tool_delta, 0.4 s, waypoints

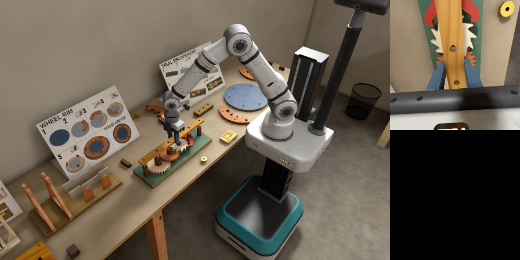R -102 1007 1050, 0 100 0, 73 0 -68, 31. Base. Camera 1113, 0 67 74, 100 0 0

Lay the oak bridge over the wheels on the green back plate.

R500500513500500500469 B500500500
